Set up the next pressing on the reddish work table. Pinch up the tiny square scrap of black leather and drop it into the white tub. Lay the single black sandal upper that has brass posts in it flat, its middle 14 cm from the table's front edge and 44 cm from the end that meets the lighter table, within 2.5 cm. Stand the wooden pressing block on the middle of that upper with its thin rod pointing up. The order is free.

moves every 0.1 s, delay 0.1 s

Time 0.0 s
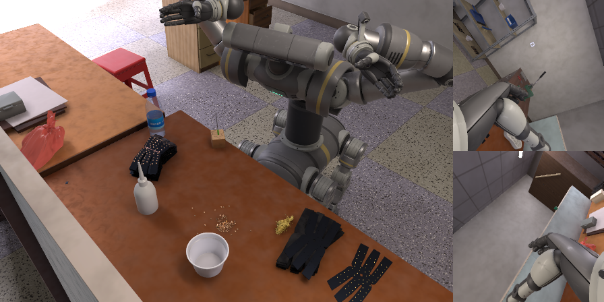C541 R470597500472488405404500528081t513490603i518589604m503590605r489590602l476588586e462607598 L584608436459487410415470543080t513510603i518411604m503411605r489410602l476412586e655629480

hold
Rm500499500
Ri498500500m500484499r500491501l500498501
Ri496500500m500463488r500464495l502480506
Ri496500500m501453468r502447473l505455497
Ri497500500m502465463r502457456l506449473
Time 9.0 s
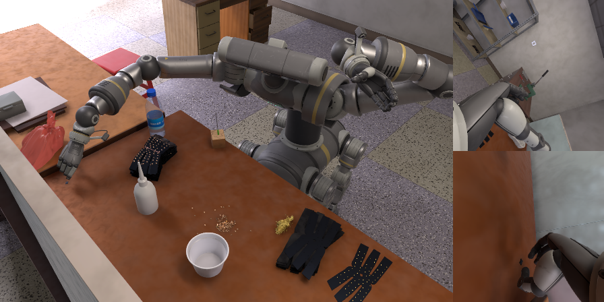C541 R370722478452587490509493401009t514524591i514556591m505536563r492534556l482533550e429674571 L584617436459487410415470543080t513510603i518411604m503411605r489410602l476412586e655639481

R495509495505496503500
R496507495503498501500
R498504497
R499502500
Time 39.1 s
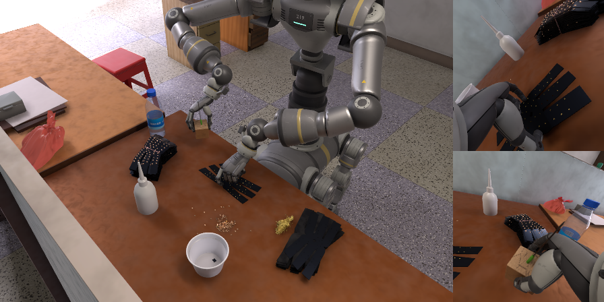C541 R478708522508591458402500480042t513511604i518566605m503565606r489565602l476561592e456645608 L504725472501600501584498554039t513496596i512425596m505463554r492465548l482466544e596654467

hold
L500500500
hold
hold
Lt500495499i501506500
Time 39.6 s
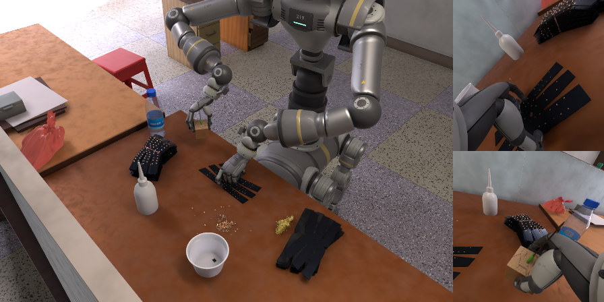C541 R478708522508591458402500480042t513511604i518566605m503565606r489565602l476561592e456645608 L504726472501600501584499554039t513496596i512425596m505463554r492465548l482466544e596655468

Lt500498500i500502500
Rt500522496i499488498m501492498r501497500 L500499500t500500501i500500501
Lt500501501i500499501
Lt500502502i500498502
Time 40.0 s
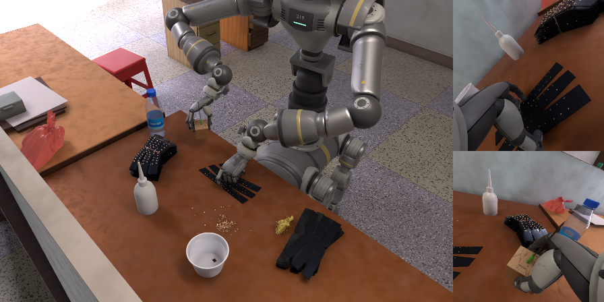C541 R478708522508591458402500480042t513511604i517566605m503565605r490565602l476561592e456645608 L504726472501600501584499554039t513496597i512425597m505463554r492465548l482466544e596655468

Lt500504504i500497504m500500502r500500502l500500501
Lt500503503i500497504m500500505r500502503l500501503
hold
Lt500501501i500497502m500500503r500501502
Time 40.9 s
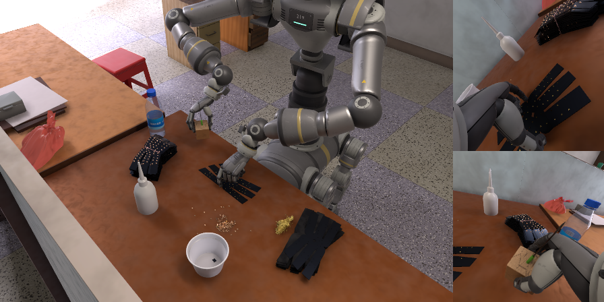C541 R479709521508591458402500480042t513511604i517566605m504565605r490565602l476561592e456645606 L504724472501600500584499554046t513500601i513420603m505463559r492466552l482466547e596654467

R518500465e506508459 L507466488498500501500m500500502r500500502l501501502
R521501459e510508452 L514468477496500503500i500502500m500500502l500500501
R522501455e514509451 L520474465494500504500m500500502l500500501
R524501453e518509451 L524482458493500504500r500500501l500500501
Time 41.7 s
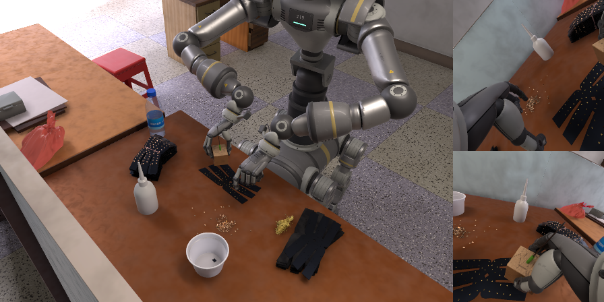C541 R496710486508591459402500480042t513511604i517566605m504565605r490565602l476561592e467653569 L517705447493599486584513553045t513500601i513421602m505463562r492466555l482467550e616642462

R514512473 L526491456492500504500
R509515483 L524491456493500504500
R505517491 L523491458494500504500
R501514497 L521492463494500504500
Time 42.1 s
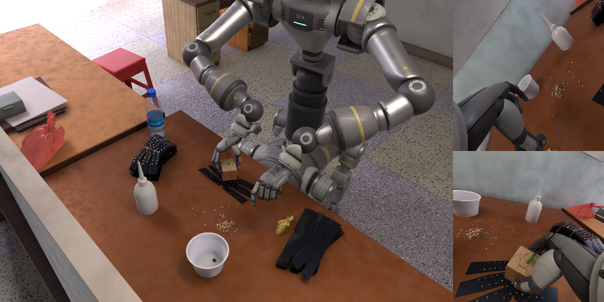C541 R502714474508591459402500480042t513511604i517566605m504565605r490565602l476561592e475656558 L528701427487596475583524551045t513500601i513421602m505463562r492466555l482467550e627639462

R500510499 L518493469495500503500
R500505500 L513495477496500502500
L509497484497500502500
L505499492
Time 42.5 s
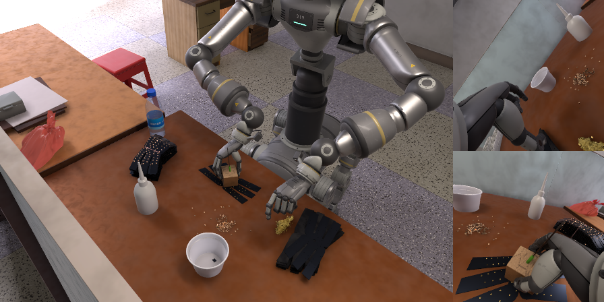C541 R503719473508591458402500480042t513511604i517566605m504565605r490565602l476561592e477659558 L535698413482593468581532549045t513500601i513421602m505463562r492466555l482467550e632638463

hold
hold
hold
Rt500512499i500494500m500496499r500498500
Rt499500500i500500501m500499500r500499500 L500500500
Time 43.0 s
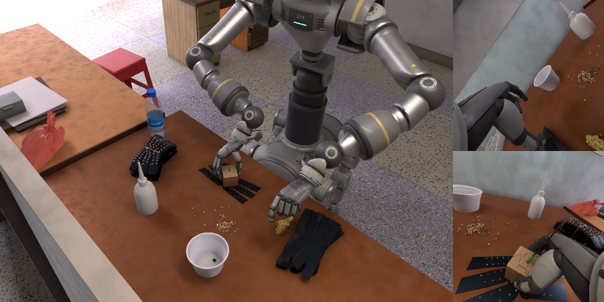C541 R503719473508591458402500480042t513511604i517566605m504565605r490565602l476561592e477659558 L536698411481593467581533548045t513500601i513421602m505463562r492466555l482467550e632638463

Rt500499500i500501500m500501500r500501500l500501500
Rm500501500
Ri500501499m500501500r500502500l500502500
R500499501t500499500i500502500m500502500r500502500l500502500
R499494503t500496500i500505500m500505500r500505500l500506500
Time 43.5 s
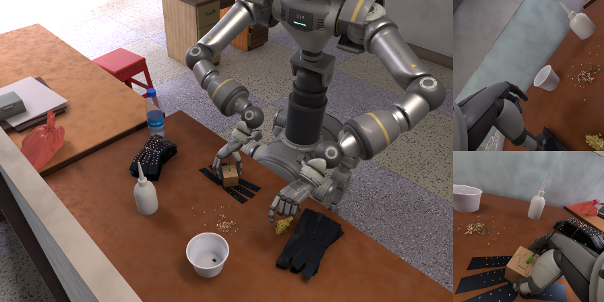C541 R503719473508591458402500480046t513508604i517567605m504567605r490566602l476562592e477659558 L536698411481593467581533548045t513500601i513421602m505463562r492466555l482467550e632638463

R498487506t500493500i500508500m500508500r500509500l500512500e493491503
R498476511t500492500i500510500m500510500r500511500l500515498e488486506
R497468515t500491500i500510500m500511500r500511500l500513496e485484509
R496462517t500494500e483482512
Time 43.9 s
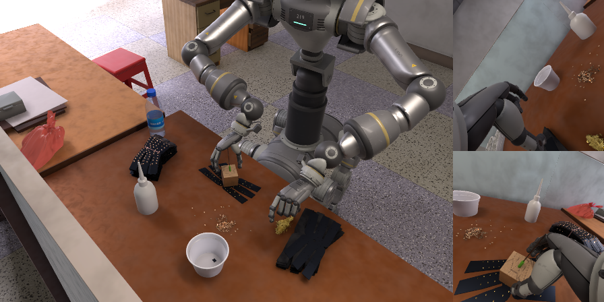C541 R502711477508590458402499480063t513501605i517577605m504576606r490577602l476577591e474655560 L536698411481593467581533548045t513500601i513421602m505463562r492466555l482467550e632638463

R496459519t500497500e483480512
R497461518e485481511
R497466515e488484510
R498474511l500503499e492487508
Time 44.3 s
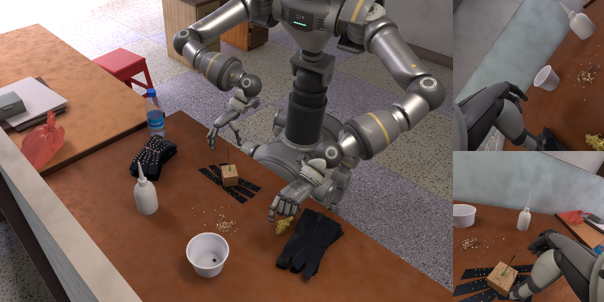C541 R500694484508590458402499480073t513497604i517582605m504582606r490582602l477579590e467647565 L536698411481593467581533548045t513500601i513421602m505463562r492466555l482467550e632638463

R498481509e494490505
R499489505
hold
hold
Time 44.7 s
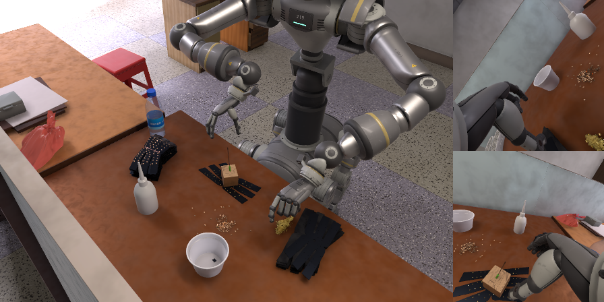C541 R500687488508591458402500480073t513497605i517582605m504582606r490582602l477582589e464643567 L536698411481593467581533548045t513500601i513421602m505463562r492466555l482467550e632638463

hold
hold
hold
hold
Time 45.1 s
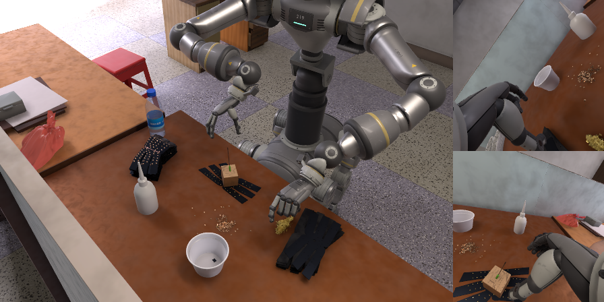C541 R500687488508591458402500480073t513497605i517582605m504582606r490582602l477582589e464643567 L536698411481593467581533548045t513500601i513421602m505463562r492466555l482467550e632638463

hold
hold
hold
hold
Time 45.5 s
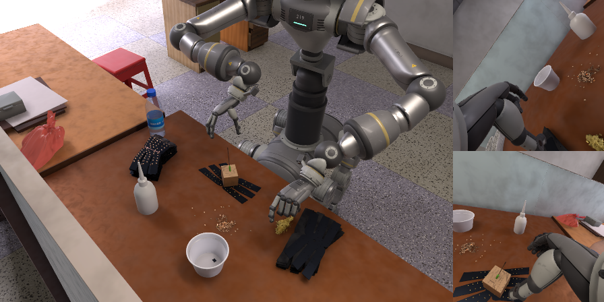C541 R500687487508591458402500480073t513497605i517582605m504582606r490582602l477582589e464643567 L536698411481593467581533548045t513500601i513421602m505463562r492466555l482467550e632638463

hold
hold
hold
hold
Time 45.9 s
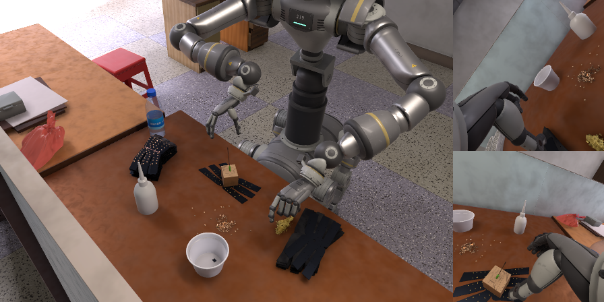C541 R500687487508591458402500480073t513497605i517582605m504582606r490582602l477582589e464643567 L536698411481593467581533548045t513500601i513421602m505463562r492466555l482467550e632638463

done
